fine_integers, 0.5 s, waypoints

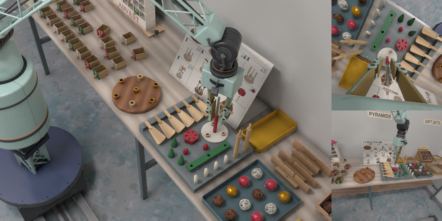R 286 -862 98, 0 0 -100, -2 100 0, 30. Base. Camera -647 -1267 1281, 54 37 -75, 56 -83 -1
28562,-86198,9774,327,-31404,16,3036,0,0,0

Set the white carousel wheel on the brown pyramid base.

28573,-86201,6854,343,-31404,19,3035,8,5,-1
